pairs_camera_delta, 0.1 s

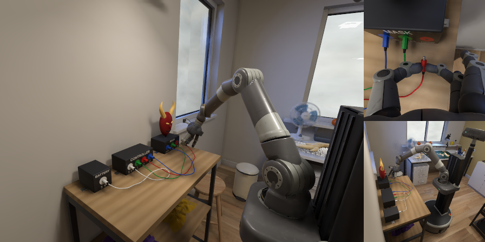R 19 162 1164, -49 82 30, 47 -4 88, 5, tips 0 -16 157, 30 95 176, 0 12 159, -30 95 177. Base. Camera 1342, 5 -97 -25

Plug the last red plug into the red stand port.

position x=-1 y=+1 z=+1 rotation rx=+0.1 ry=+0.2 rz=+0.2 grip=-5 thumb thumb_x=+0 thumb_y=+17 thumb_z=-11 index index_x=+0 index_y=+0 index_z=+0 middle middle_x=+0 middle_y=-28 middle_z=-20 ring ring_x=+0 ring_y=+1 ring_z=+0 | base forward=+0 left=+0 turn_left=+0.0
